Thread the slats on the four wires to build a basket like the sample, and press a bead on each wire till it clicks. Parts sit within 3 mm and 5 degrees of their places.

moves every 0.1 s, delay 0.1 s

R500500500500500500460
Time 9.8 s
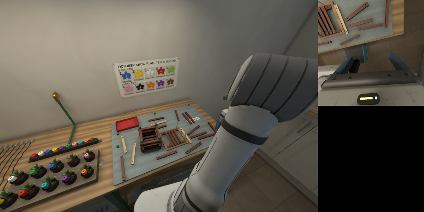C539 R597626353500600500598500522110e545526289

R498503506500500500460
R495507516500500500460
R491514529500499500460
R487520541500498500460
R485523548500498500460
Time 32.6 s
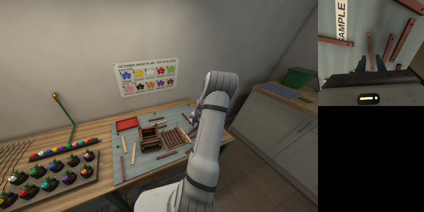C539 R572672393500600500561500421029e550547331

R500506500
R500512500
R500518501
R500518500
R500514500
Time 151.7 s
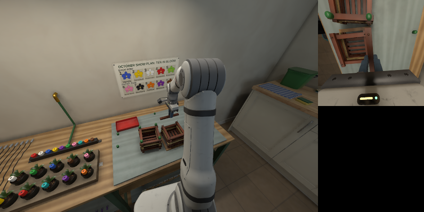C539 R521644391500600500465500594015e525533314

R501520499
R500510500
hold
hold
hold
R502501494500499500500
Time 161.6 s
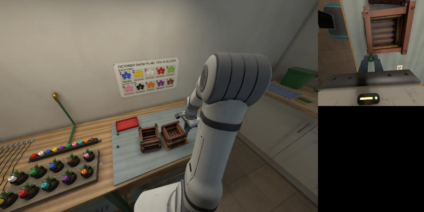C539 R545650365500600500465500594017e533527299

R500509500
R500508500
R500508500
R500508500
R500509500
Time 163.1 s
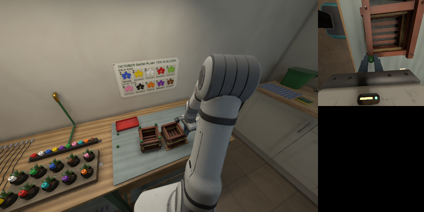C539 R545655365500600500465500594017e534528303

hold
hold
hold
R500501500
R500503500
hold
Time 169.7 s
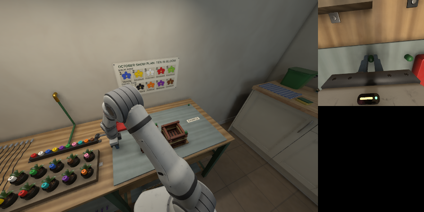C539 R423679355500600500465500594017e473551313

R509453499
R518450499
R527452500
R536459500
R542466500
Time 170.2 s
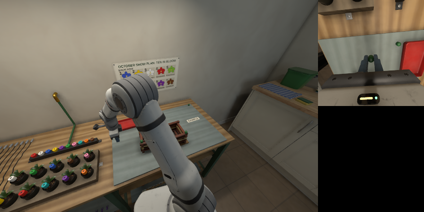C539 R432655355499600500465499594017e489537304

R548475500
R552481500
R555487499
R555492499
R556496499
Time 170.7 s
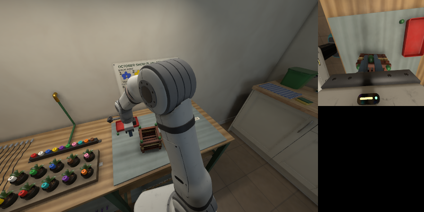C539 R459644354499600500465500594017e507528296

R556498500
R556500500
R556501500
R556501500
R556501500
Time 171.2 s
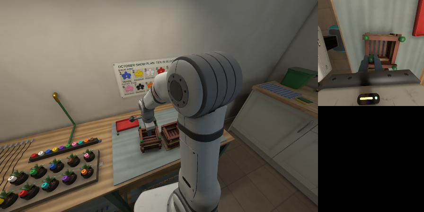C539 R486643354499600500465500594017e517525290

R555502500
R552503500
R541505500
R529506500
R515504501
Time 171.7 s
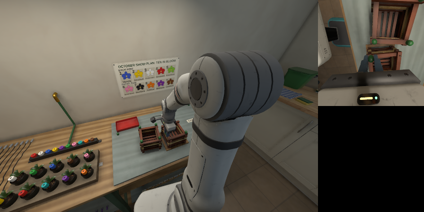C539 R514645354499600500465500594017e525524286

hold
hold
hold
R501505500
R503510501
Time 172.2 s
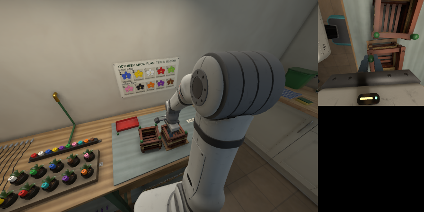C539 R516646354500600500465500594017e525524287

R502513501
R501514500
R500512500
R500509500
R500508500
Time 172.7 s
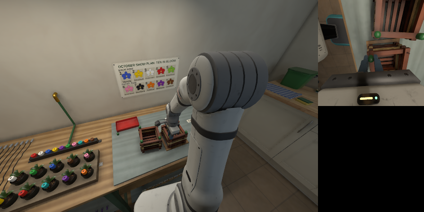C539 R517652354500600500465500594017e525525292

R500507500
R500508500
R500509500
R500511500
R500513500
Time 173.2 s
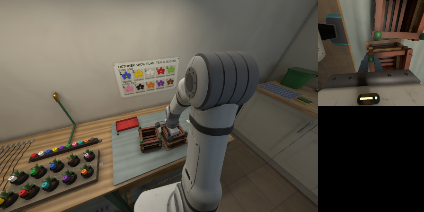C539 R517655355500600501465499594017e524526295

R500513500
hold
hold
hold
R500504500
R500500500
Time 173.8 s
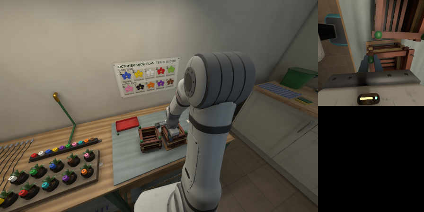C539 R517656355500600500465500594017e524526296

R500498500
R500496500
hold
hold
hold
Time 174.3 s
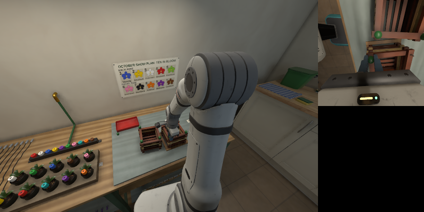C539 R517655354500600499465500594017e524526294

R500501500
R500502500
R500502500
hold
hold
R500500500500500500514
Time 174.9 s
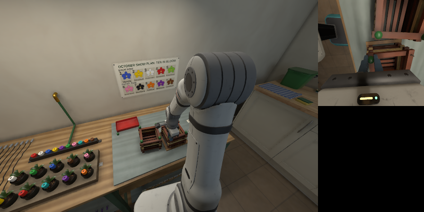C539 R517656354500600500465500594017e524526295

hold
hold
hold
hold
hold
R500498500
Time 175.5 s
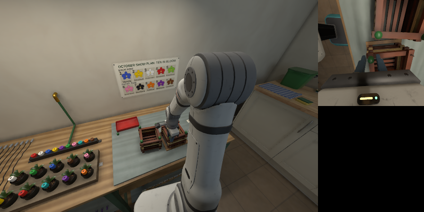C539 R517656354500600500465500594031e524526295

R499489500
R496478501500499500500
R486468504500495500500
R473464507500491500500
R460471511500486500500
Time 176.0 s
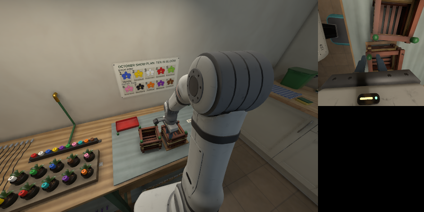C539 R511644356500600500459500591031e524524287

R452482514500482500500
R447491515500481500500
R445497515500481500500
R445501515500481501500
R446504516500481501500
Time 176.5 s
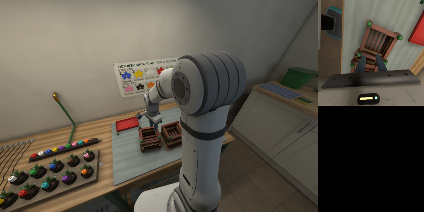C539 R484638363501600500431500572031e515526294

R446507515500481501500
R446508515500481500500
R446510515500481500500
R446512515500481501500
R447513515500481501500
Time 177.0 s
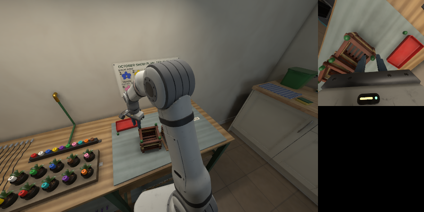C539 R455643371501600500410501544031e500534307

R448515515500481501500
R448518515500481501500
R449521514500481501500
R452526513500481500500
R456531512500482500500
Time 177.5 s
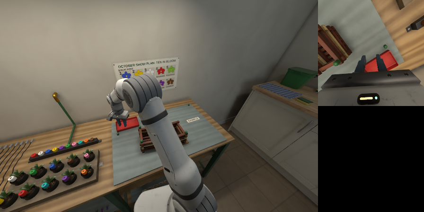C539 R428653378501600500401501510031e482548319

R463538511501484501500
R472542509501487501500
R483537505500492501500
R492528502
R498514501501499501500
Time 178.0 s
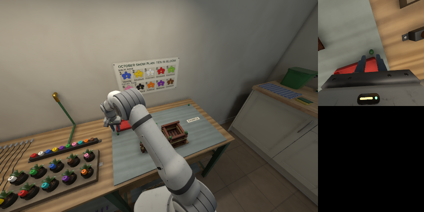C539 R415671382500600499400500491031e471563326

R500505500
hold
hold
R501506500
R501512499
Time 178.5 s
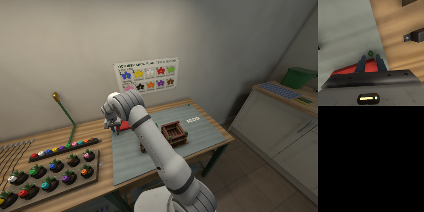C539 R415673382500600501400500490031e470564326

R500517499
R500518499
R500515500
R500510500
hold
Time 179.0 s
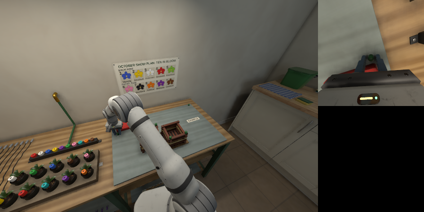C539 R415681382500600500400500490031e468568328

R500501500
hold
hold
R500500500500500500470
hold
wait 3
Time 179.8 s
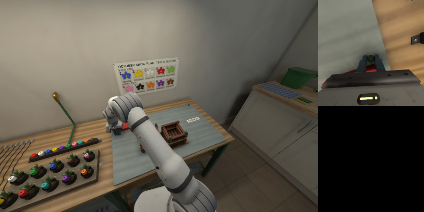C539 R415682382500600500400500490017e468568328

hold
R500494500
R501483500
R504469500500501500500
R509458499499502500500
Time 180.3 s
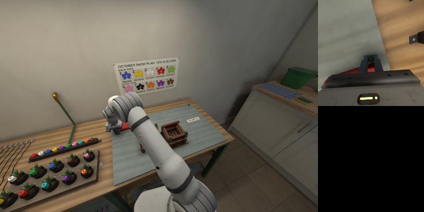C539 R416677382500600501400500490017e470564327

R517452499499504500500
R526453500500505500500
R535458500500505500500
R542464499500505499500
R547471499500506499500
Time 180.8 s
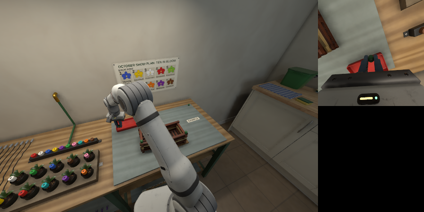C539 R428654382499600500400499498017e484548320

R550476500500506499500
R552481500499506500500
R553484500499506500500
R554487499500505499500
R554489499500505499500
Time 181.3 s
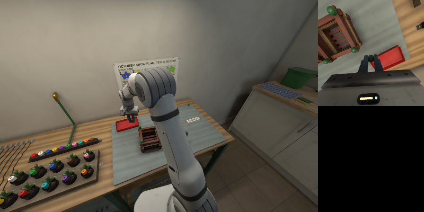C539 R452644382499600500400499508017e497539314

R554491500500506499500
R555493500500506500500
R555495500500505500500
R555497500500505499500
R554501500500505499500
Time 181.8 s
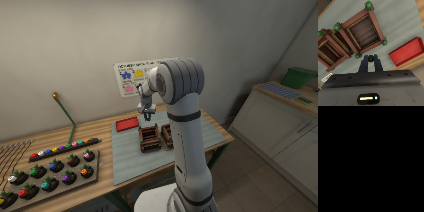C539 R484639382499600500402499519017e514531307

R553506499500505499500
R543511499
R527515500500502500500
R513514501
R505508500
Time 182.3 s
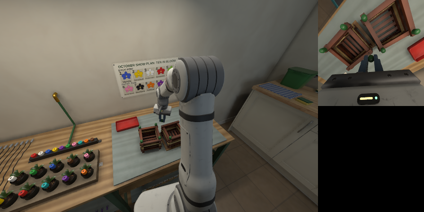C539 R506644381499600500403499525017e520531308

hold
hold
hold
R500504501
R500509503
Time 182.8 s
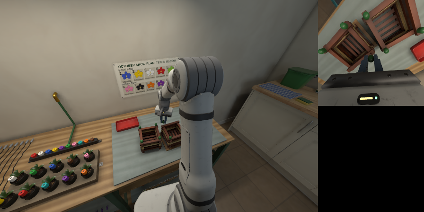C539 R506646381500600500403500525017e520531309

R500513502
R500513501
R500511500
R500509500
R500508500
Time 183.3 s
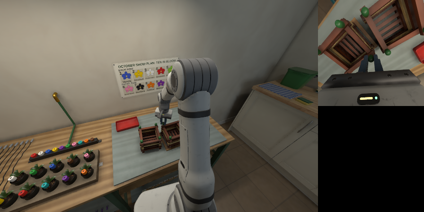C539 R506652382500600500403500525017e519533313

R501507499
R500508500
R500509500
R500510500
R500512500
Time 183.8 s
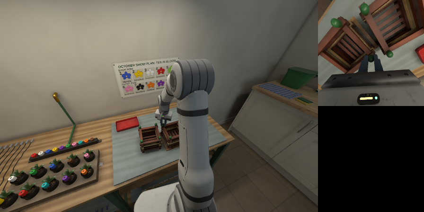C539 R506655383500600501403499525017e519534315

hold
hold
hold
R500505499
R500500499
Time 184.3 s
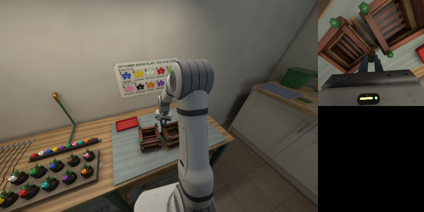C539 R506655383500600501403499525017e519534315

R500497500
R500496500
R500496500
hold
hold
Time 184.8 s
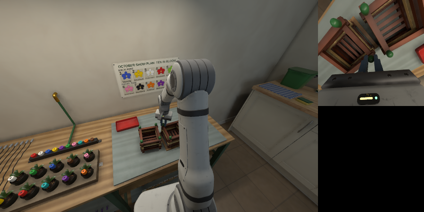C539 R507654382499600500403499525017e519533314

R499500500
R499502500
hold
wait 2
R500500499500500500514
hold
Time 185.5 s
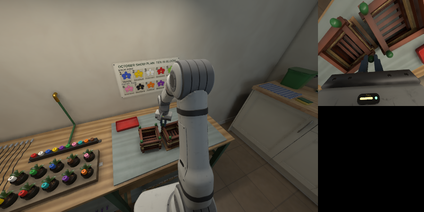C539 R506655382500600500403500525017e519534314

hold
hold
hold
hold
R501494500
R501483500
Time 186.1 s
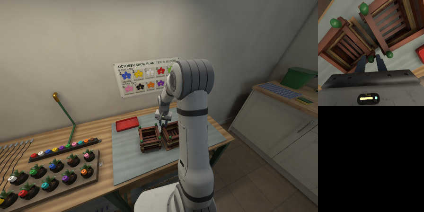C539 R506655382500600500403500525031e519533314

R503472504499504500500
R507464509498511500500
R512467515497516501500
R515477518496518502500
R516488520496519502500
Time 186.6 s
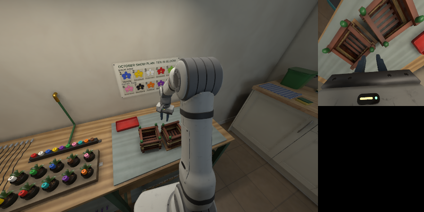C539 R510640387498600497409500541031e522532311

R516494521496519502500
R516498521497519502500
R516501522497519502500
R516504522497519503500
R517505522497519503500
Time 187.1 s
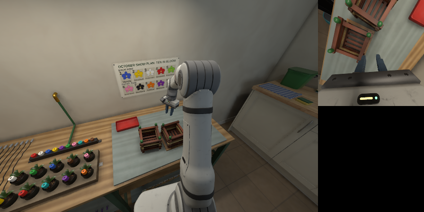C539 R518638397493599492426500568031e525536319

R516506521498519503500
R516507521498519503500
R515507521498518503500
R515507521498518504500
R516508521499519504500
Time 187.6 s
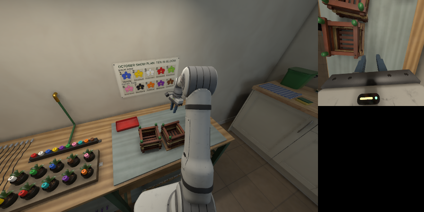C539 R527641409483598492456500590031e532544331

R516508521499519504500
R516507522499519504500
R515507522500519504500
R515508522500519504500
R516508522500519503500
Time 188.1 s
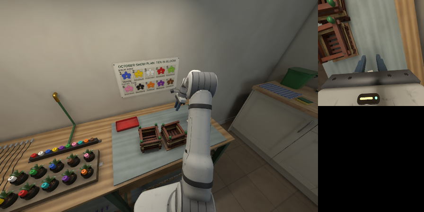C539 R535645421474597498490500600031e539552339

R516508523500519504500
R516507522501519504500
R516507522501519504500
R516507523501519504500
R516508523501519504500
